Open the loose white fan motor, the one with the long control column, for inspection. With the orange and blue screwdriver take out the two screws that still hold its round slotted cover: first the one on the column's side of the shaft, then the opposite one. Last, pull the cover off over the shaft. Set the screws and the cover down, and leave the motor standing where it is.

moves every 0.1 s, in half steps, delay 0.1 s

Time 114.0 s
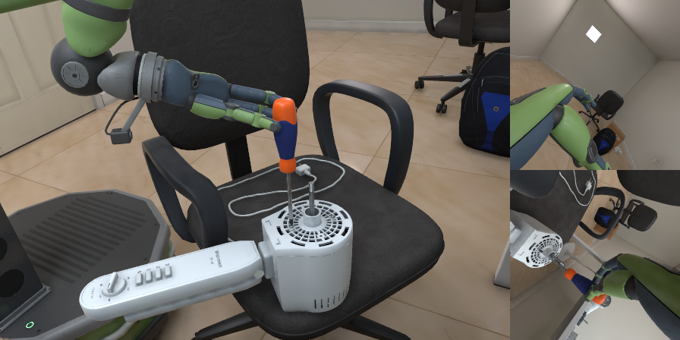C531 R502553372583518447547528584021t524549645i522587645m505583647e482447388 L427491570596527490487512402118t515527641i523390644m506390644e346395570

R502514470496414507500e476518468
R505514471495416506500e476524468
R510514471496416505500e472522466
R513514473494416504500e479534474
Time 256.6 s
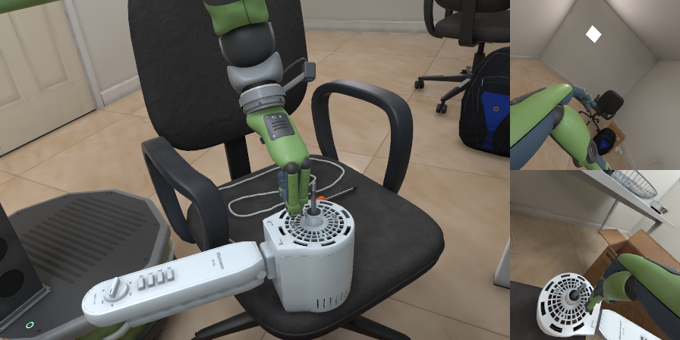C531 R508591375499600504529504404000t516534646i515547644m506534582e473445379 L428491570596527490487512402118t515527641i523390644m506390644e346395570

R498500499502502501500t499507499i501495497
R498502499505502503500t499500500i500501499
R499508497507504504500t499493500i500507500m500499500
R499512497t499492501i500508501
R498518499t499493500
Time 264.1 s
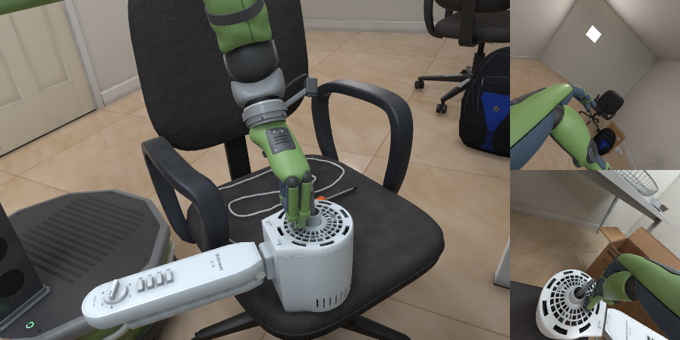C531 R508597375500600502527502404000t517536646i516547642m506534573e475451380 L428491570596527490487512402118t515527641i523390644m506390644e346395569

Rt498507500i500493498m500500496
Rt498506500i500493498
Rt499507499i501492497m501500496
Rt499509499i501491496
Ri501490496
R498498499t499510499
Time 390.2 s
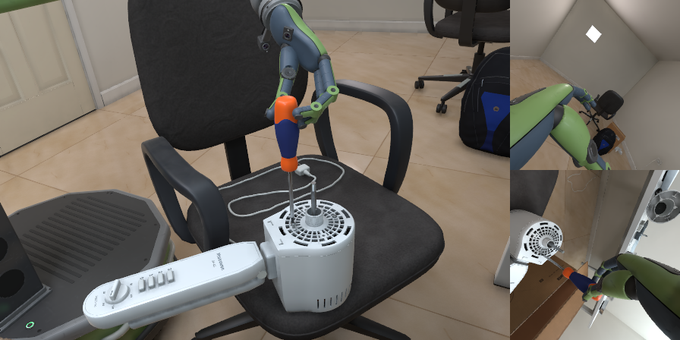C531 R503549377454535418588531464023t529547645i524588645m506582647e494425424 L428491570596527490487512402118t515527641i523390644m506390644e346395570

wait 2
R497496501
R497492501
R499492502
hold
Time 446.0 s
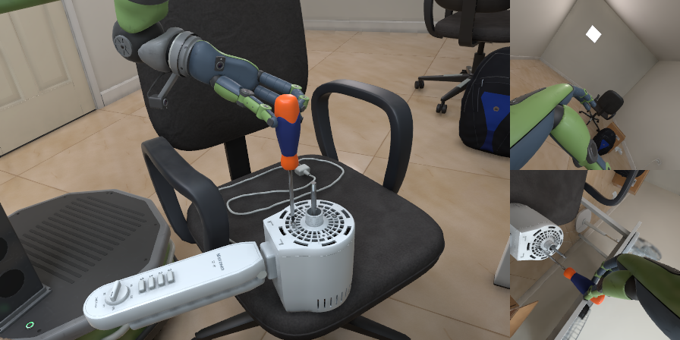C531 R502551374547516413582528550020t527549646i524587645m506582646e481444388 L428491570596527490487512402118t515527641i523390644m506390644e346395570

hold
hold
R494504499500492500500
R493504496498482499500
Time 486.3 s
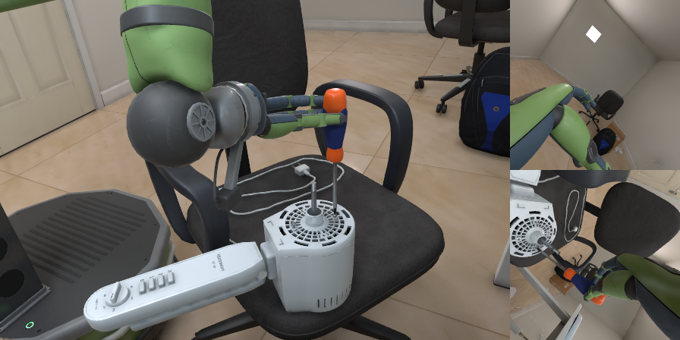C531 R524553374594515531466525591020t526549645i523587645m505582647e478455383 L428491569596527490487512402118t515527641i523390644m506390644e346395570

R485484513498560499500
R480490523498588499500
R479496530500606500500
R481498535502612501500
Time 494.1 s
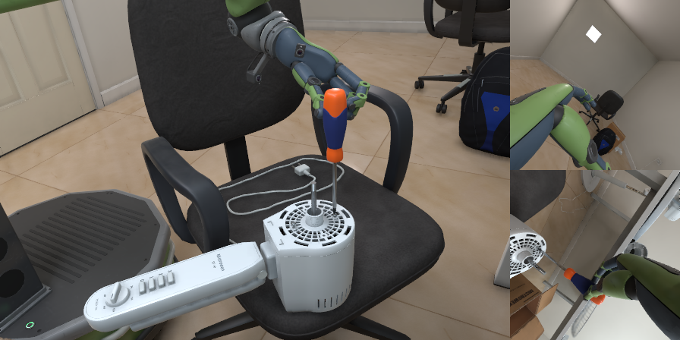C531 R519553383495515401597525500020t527549645i524587645m506582647e489449399 L427491570596527490487512402118t515527641i523390644m506390644e346395570

R498502499
hold
hold
R498496499
R498494499
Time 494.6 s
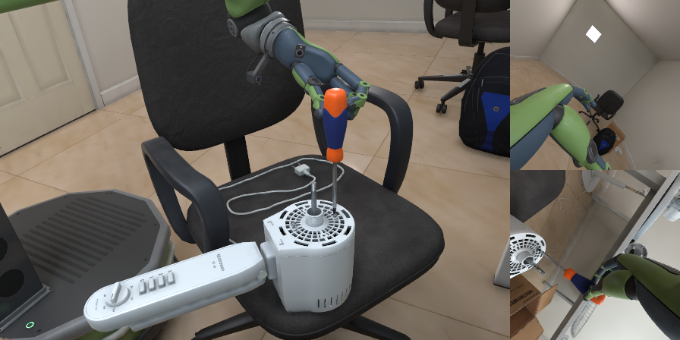C531 R519553383496515401597525500020t527549645i524587645m506582647e489449399 L428491570596527490487512402118t515527641i523390644m506390644e346395570

R498492499
R499494497
R498498499
R498504499
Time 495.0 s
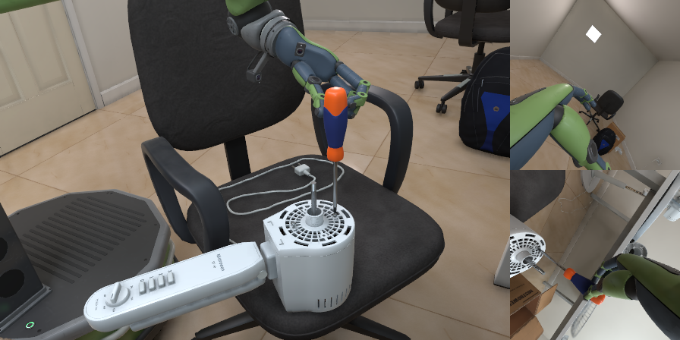C531 R519552383496516401597525500020t527549645i524587645m506582647e489448399 L428491570596527490487512402118t515527641i523390644m506390644e346395570

R496504500500494500500
R494504499502488501500
R492504498502482501500
R490506497502478501500e494500490
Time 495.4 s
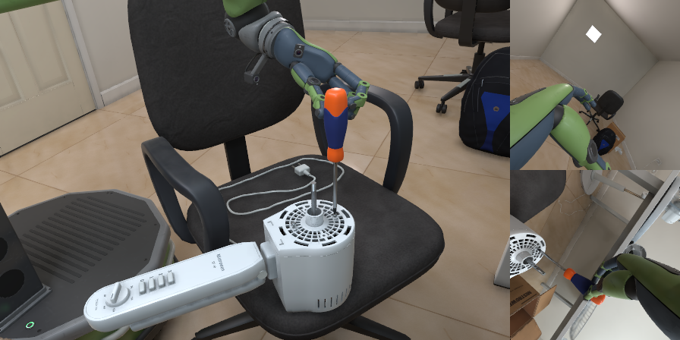C531 R519553383498516401597525502020t527549645i524587645m506582647e489449399 L428491570596527490487512402118t515527641i523390644m506390644e346395570

R489508499500478500500e495502491
R488510501500478500500e495506491
R487512500502470501500e494504490
R484514497501460503500e490500484
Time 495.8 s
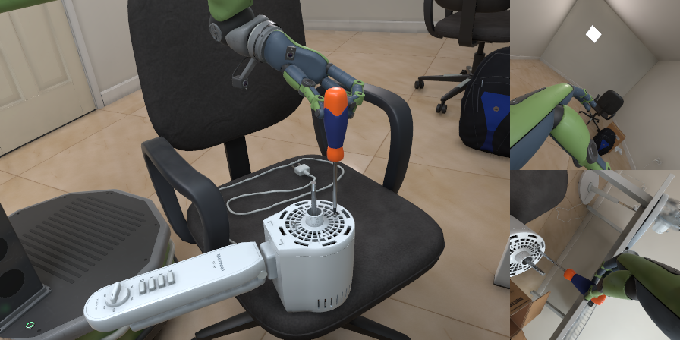C531 R519553383510515402596525513020t526549645i523587645m505582647e488448398 L427491570596527490487512402118t515527641i523390644m506390644e346395570

R479512488501442503500
R477512480501428503500
R476510473500416504500e477486469
R477510469502412505500e472484462
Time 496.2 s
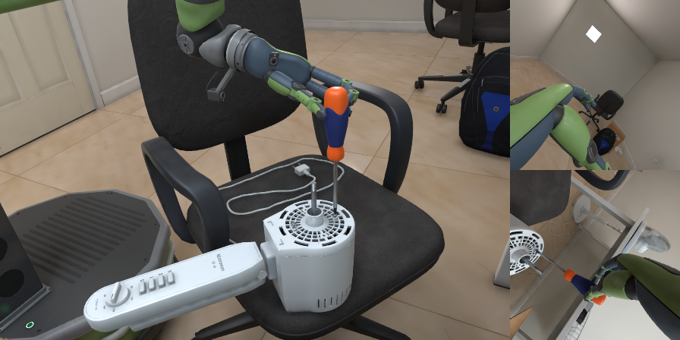C531 R519554381540514410587524543021t525549645i523587645m505582647e486447395 L427492570596527490487512402118t515527641i523390644m506390644e346395570

R480510468501410507500
R483510467500410504500
R488510465499408506500
R493510465497408505500
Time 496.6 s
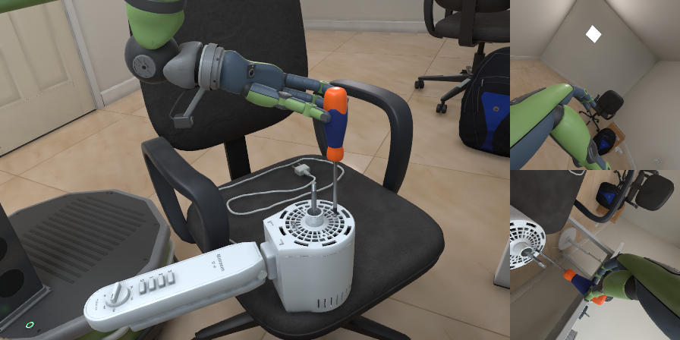C531 R519554378577514438558524578021t525549645i523587645m505582647e482444389 L427491570596527490487512402118t515527641i523390644m506390644e346395570

R497510465497408505500
R499510466497408505500
R502510468497408505500
R506512470497408505500
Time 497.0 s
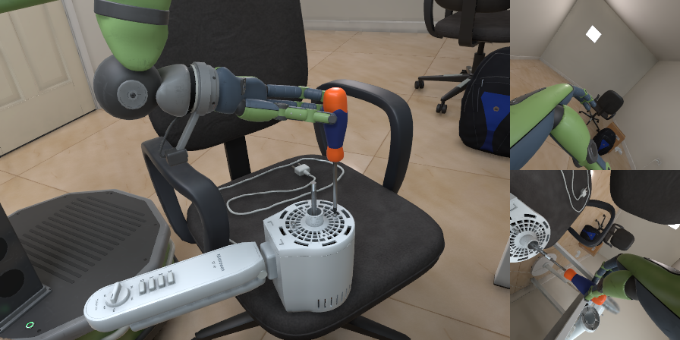C531 R521553375597514481515524596021t525549645i523587645m505582647e480446386 L427491570596527490487512402118t515527641i523390644m506390644e346395570

R511512472496410505500
R514512476496414505500
R511512483496436505500
hold
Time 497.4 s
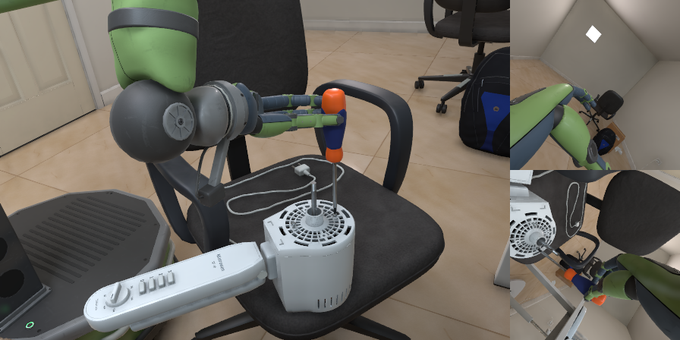C531 R524554374595514527470524592021t526549645i522587645m505582647e479455384 L427491570596527490487512402118t515527641i523390644m506390644e346395570

hold
hold
hold
hold
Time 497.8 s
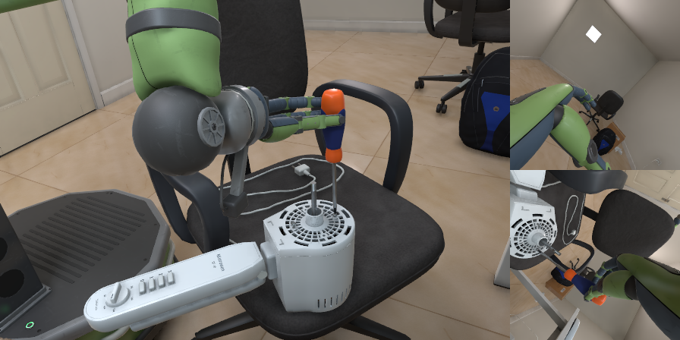C531 R524554373592515537460524589021t525549645i522587645m505582647e478459383 L427491570596527490487512402118t515527641i523390644m506390644e346395570

R496508503496502500500
R498504504496506500500
R499500506496510500500
R501496507495512502500
R499490506497510501500
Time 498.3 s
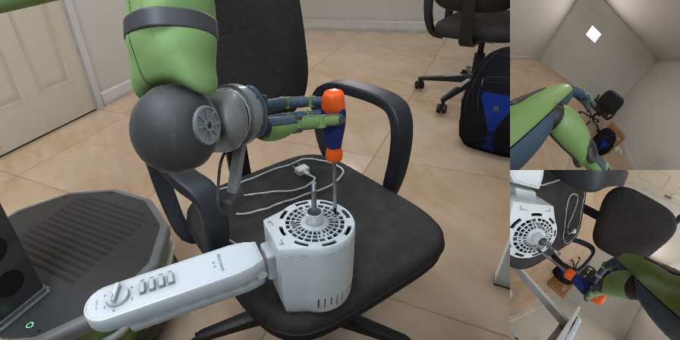C531 R524553373592515535462524589021t526549645i522587645m505582647e478457384 L427491570596527490487512402118t515527641i523390644m506390644e346395570

R499484506497510501500
R494482508498532499500
R487484514498560499500
R480490523500588500500
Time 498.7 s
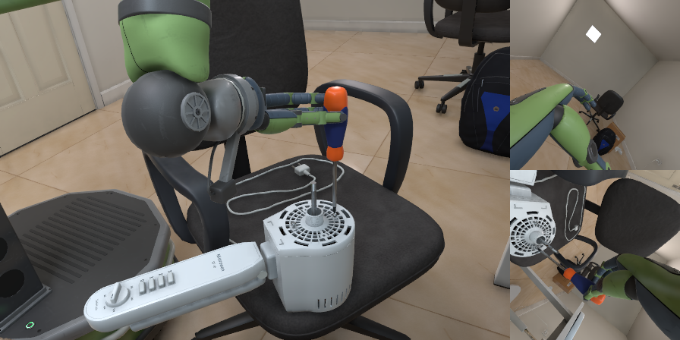C531 R525552374595516526470525592020t527549645i524587645m506582647e479453385 L428491569596527490487512402118t515527641i523390644m506390644e346395570

R479494530500606500500
R481498535500612500500
R482500536499610502500e505464513
R486500533501606503500e506482514
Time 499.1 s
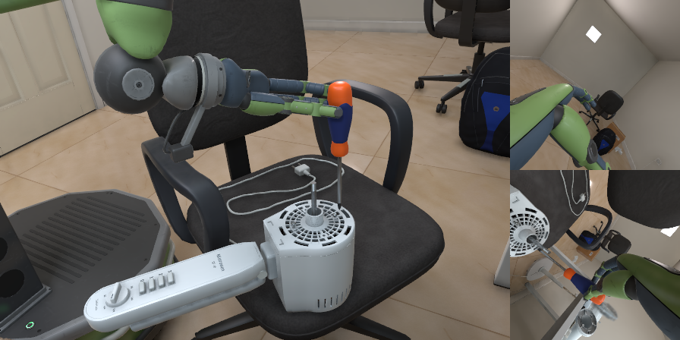C531 R523551375597515483513525596020t527549645i524587645m506582647e480442387 L427491570596527490487512402118t515527641i523390644m506390644e346395570

R491500531501602503500e513496520
R498498532502600501500e522506528
R503498530500598500500e529514536
R507498530500598500500e532520540
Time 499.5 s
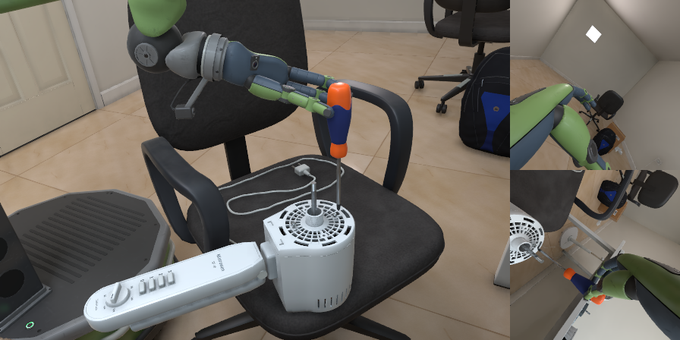C531 R520551377567516427569525568020t527549645i524587645m506582647e482440390 L428491570596527490487512402118t515527641i523390644m506390644e346395570

R511498528500600500500e533526543
R516500526500600500500e530534539
R517504524500594500500e527540536
R512506517503566499500
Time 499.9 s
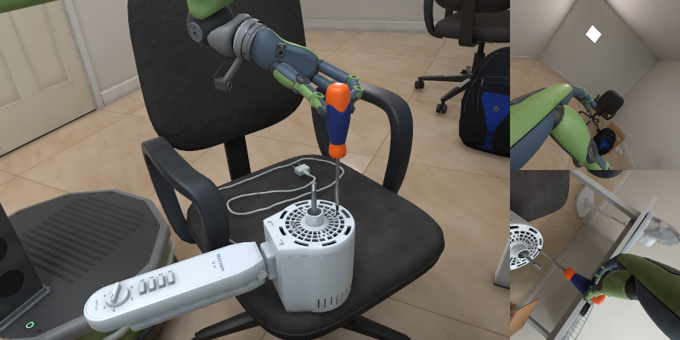C531 R520551380527515405592525530020t527549645i524587645m506582647e487444396 L428491570596527490487512402118t515527641i523390644m506390644e346395570

R504506511503534499500
R497506501501508498500
R496504498500496500500
R497504496498494499500
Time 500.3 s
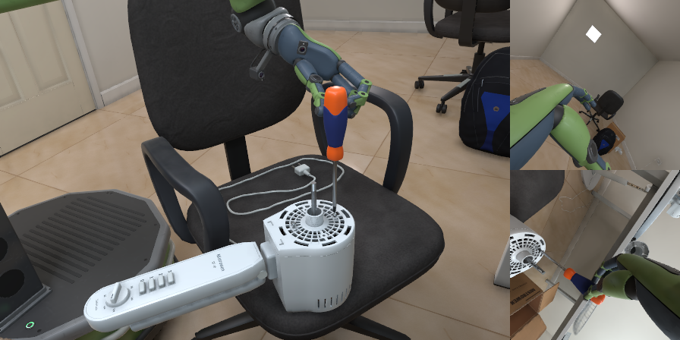C531 R519552383493516402597526497020t527549645i524587645m506582647e489448399 L428491570596527490487512402118t515527641i523390644m506390644e346395570

R498504499
hold
hold
hold
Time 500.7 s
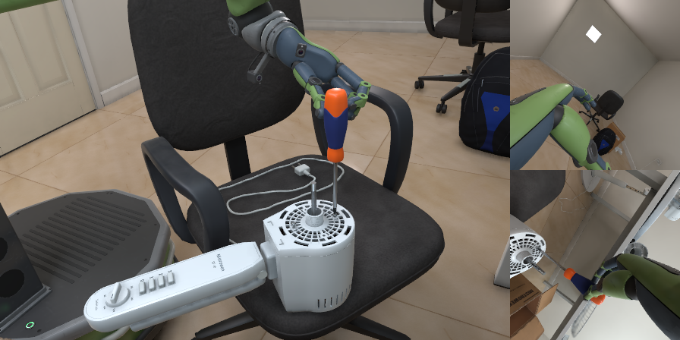C531 R519553383495516401597525499020t527549645i524587645m506582647e489448399 L427491570596527490487512402118t515527641i523390644m506390644e346395570

R495502502500492500500
R492504503500486500500
R490504502500480500500
R490506502500478500500
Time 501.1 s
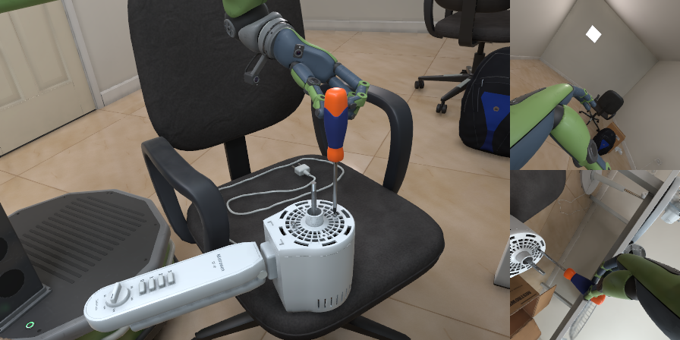C531 R519553383498515401597525502020t527549645i524587645m506582647e489448399 L428491570596527490487512402118t515527641i523390644m506390644e346395570

R488508501500478500500
R488510501499478502500e495506491
R487512500501470503500
R483514494501460503500
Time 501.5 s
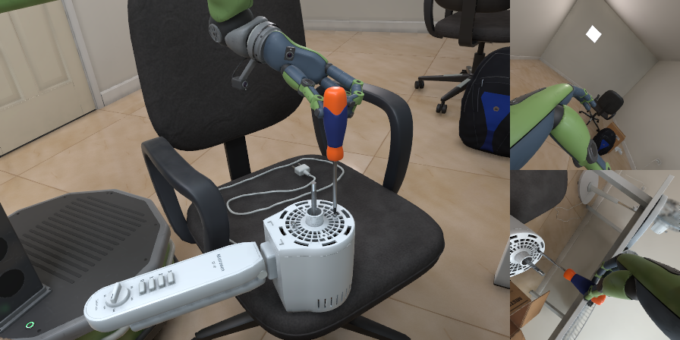C531 R519553383512514402596524515020t526549645i523587645m505582647e489448399 L427492570596527490487512402118t515527641i523390644m506390644e346395570

R480512486501442503500
R477512478501428503500e481492471
R477512473500416504500e477486464
R477510469500412504500
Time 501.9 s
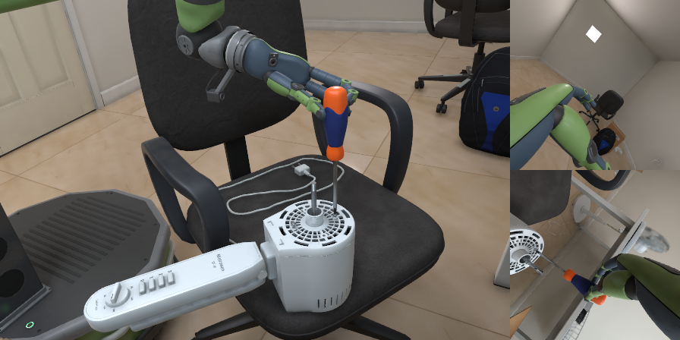C531 R519554381541513410587524543021t525549645i523587645m505582647e487447397 L427492570596527490487512402118t515527641i523390644m506390644e346395570

R480510468500410504500
R484510465502410505500
R488510465499408506500
R493510465499408506500e482508473
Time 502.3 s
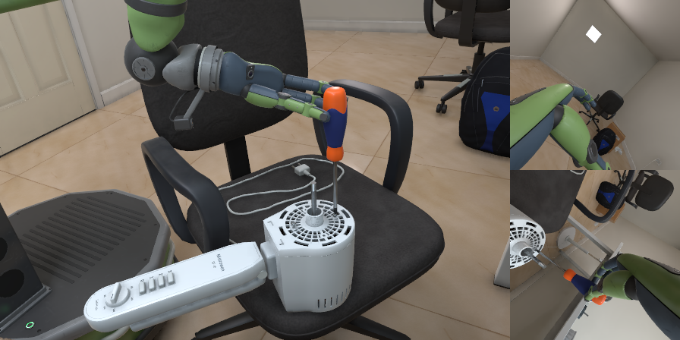C531 R519554379574513434563523574021t525549645i523587645m505582647e484446391 L427491570596527490487512402118t515527641i523390644m506390644e346395570

R496510467497408505500e482518473
R499510466497408505500e486530478
R503510466497408505500e489542481
R509512469496408505500
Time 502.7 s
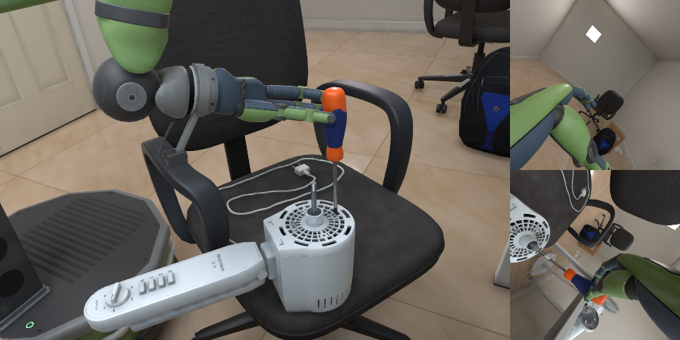C531 R521553375597513481515524596021t525549645i523587645m505582647e481448387 L427491570596527490487512402118t515527641i523390644m506390644e346395570

R512512470496408505500
R514512476496414505500e479562474
R509512482496436505500e478546476
Re486528484
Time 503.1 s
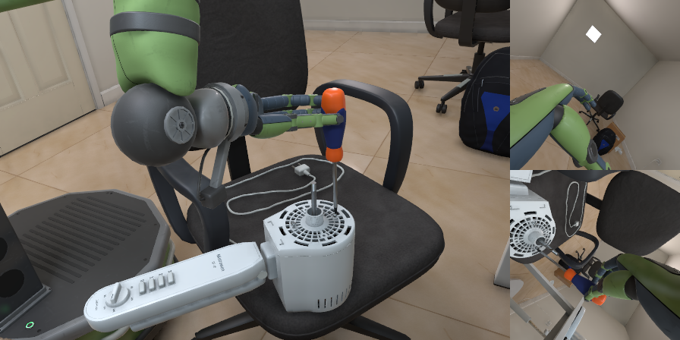C531 R523554374596513523474524594021t525549645i522587645m505582647e479456384 L427491570596527490487512402118t515527641i523390644m506390644e346395570

hold
hold
hold
hold
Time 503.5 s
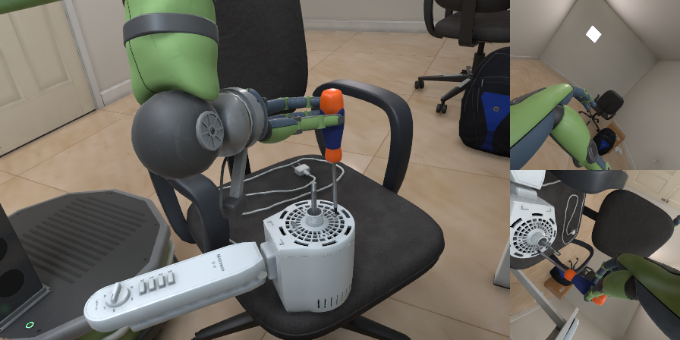C531 R524554373592514538460524589021t525549645i522587645m505582647e477459382 L427491570596527490487512402118t515527641i523390644m506390644e346395570

R499508502495502502500
R500504504495506502500
R501500507495510502500
R501496507496512500500
R499490506496510500500
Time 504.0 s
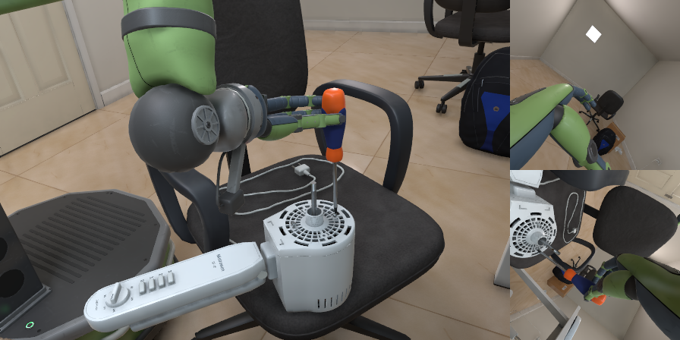C531 R524553374593515534464524590021t526549645i523587645m505582647e477457383 L427491570596527490487512402118t515527641i523390644m506390644e346395570

R497484505498510499500
R492482507498530499500
R487486514498558499500
R482490523500588500500
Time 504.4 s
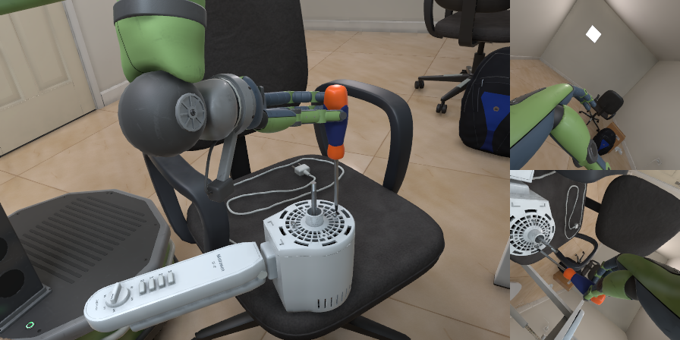C531 R524552374596515523474525593020t527549645i524587645m506582647e478453383 L428491569596527490487512402118t515527641i523390644m506390644e345395570

R479496530500608500500
R481498535500612500500
R482500536501610503500e506468514
R487498536501606503500e507482512
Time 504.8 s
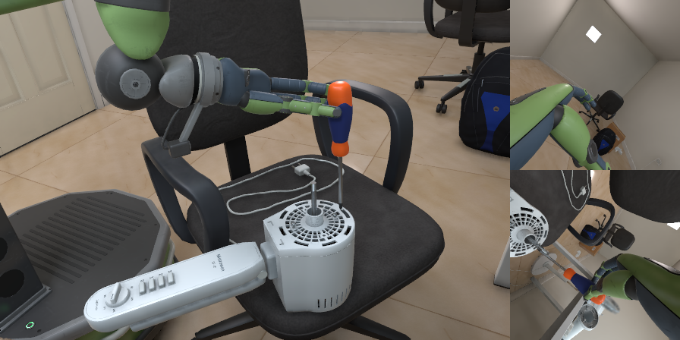C531 R522551375594514468528525593020t527549645i524587645m506582647e478443385 L427491570596527490487512402118t515527641i523390644m506390644e345395570

R492500534501604503500e515496519
R497500534501602503500e523510527
R502500532500602500500e532520535
R507498530500600500500e533528541
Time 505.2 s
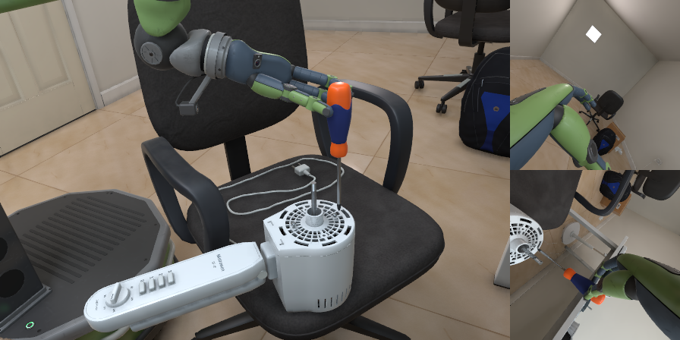C531 R520551378562515423573525563020t527549645i524587645m506582647e481441388 L428491570596527490487512402118t515527641i523390644m506390644e346395570

R512498530500600500500e533534541
R516500526500600500500e532540540
R517502524500594500500e526546533
R512506517e519540525
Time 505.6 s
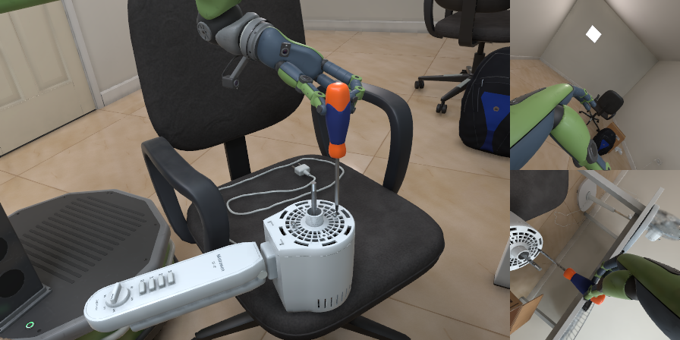C531 R520551381513515402595526516020t527549645i524587645m506582647e486445394 L428491570596527490487512402118t515527641i523390644m506390644e346395570

R505506509501530498500
R497506501501504498500
R495504497501494498500
R496504498
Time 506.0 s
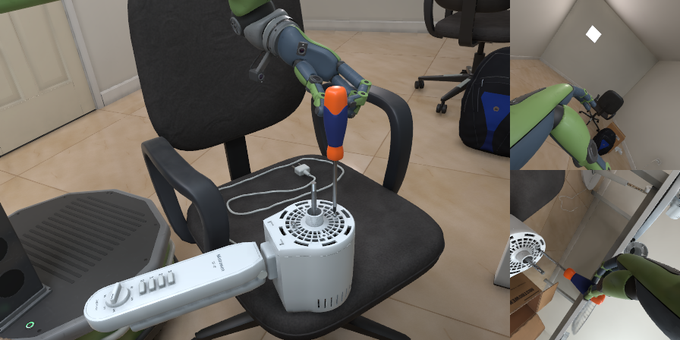C531 R519552383494515401597525498020t527549645i524587645m506582647e488450397 L428491570596527490487512402118t515527641i523390644m506390644e346395570

R496504498
hold
R498502499
hold
hold
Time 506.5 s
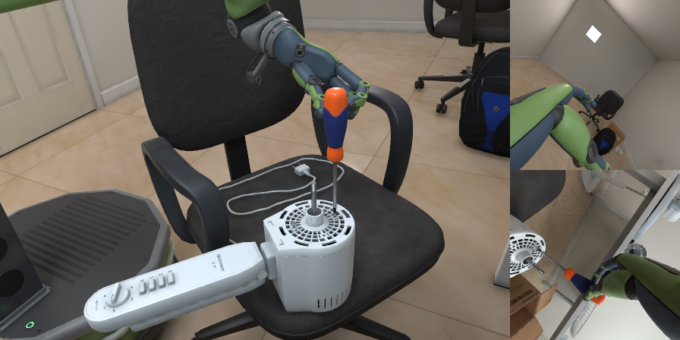C531 R519553383496515401597525500020t527549645i524587645m506582647e488450397 L428491570596527490487512402118t515527641i523390644m506390644e346395570

R496502500500494500500
R493502501502488501500
R491504500502482501500
R490506497502478501500
R489508499500478500500
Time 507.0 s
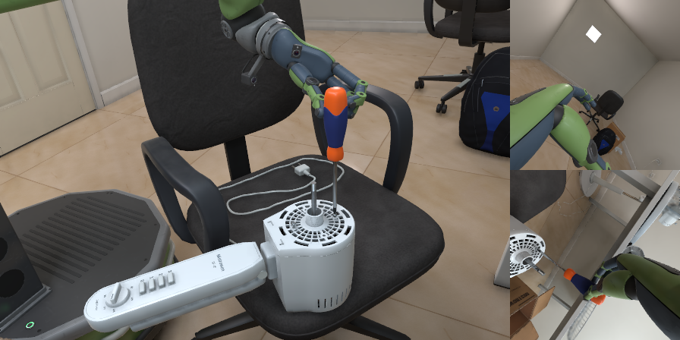C531 R519553383502515401597525506020t527549645i524587645m506582647e488450397 L428491570596527490487512402118t515527641i523390644m506390644e346395570

R489510499500476500500
R487512498502470501500e494502490
R485514495501460503500e490498484
R480512486501442503500e485490477
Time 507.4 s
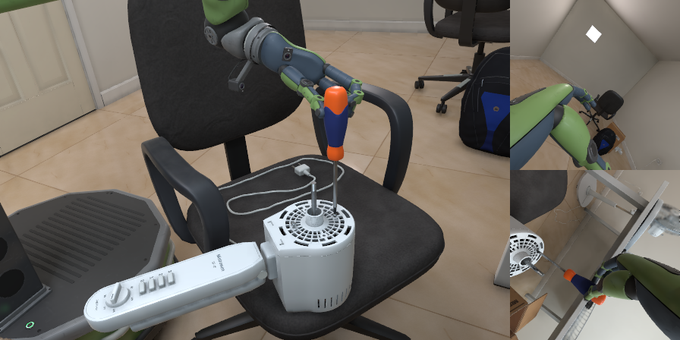C531 R519553383516514402595524520021t526549645i523587645m505582647e487449396 L428492570596527490487512402118t515527641i523390644m506390644e346395570

R477512478501428503500e479484470
R476510473500418504500e475482465
R478510472502412505500e473482464
R480510468499410506500e473484464
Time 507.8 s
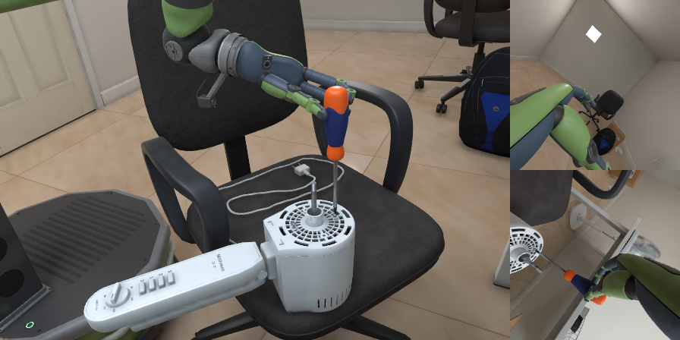C531 R519553381551513415582523552021t525549645i523587645m505582647e484447392 L427492570596527490487512402118t515527641i523390644m506390644e346395570

R485510466499408506500
R488510465499408506500
R493510465499408506500
R496510467497408505500
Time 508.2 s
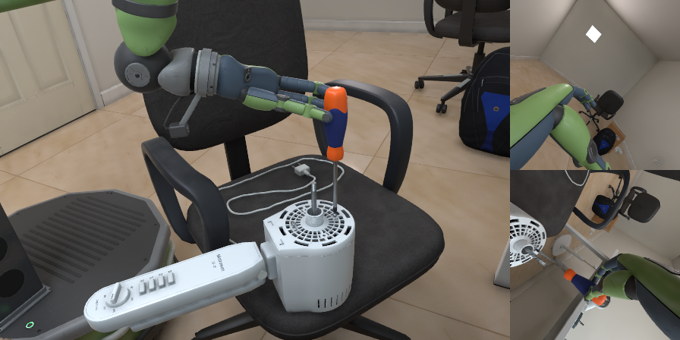C531 R520553377584513448548523584021t525549645i523587645m505582647e480445387 L427491570596527490487512402118t515527641i523390644m506390644e346395570

R501512467497408505500
R502512468497408505500
R507512468497408505500
R510512469496408505500
